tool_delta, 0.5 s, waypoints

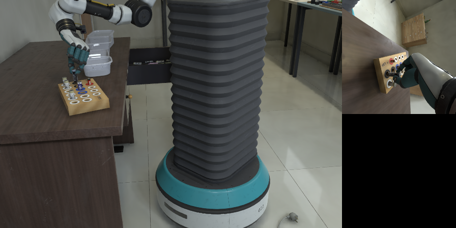R -347 331 1090, -23 88 -41, 87 -1 -49, 3, tips 18 34 124, 16 59 126, 6 44 67, -10 42 59, -21 40 54. Base. Camera 1141, -1 42 91, 100 3 0

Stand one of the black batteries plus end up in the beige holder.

R501502501500500500497t500504499i500496498m500500500r500500500l501500500 B500500500
